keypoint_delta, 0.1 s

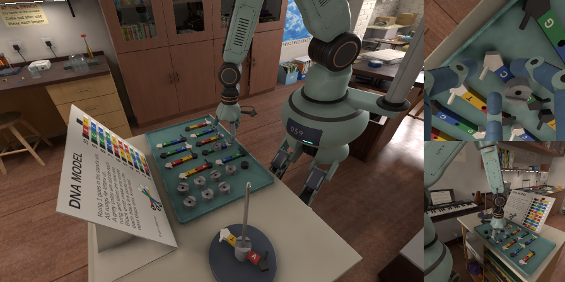R 40 469 654, -4 100 -2, -70 -4 -71, 39, tips 0 -28 147, 24 13 146, -24 14 147. Base. Camera 520, -3 60 80, 100 5 0

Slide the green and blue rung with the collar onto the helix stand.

R501501501496501496502501503t500501500i500501500m501500500 B500500500
